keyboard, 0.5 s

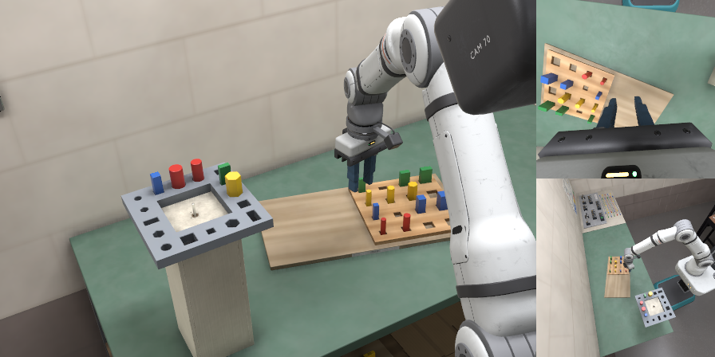R 140 760 1082, -3 100 2, -80 -1 -60, 31. Camera 1738, -4 56 83, 100 7 0

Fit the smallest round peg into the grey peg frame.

> d51 f89 w40 k1 q3 l1
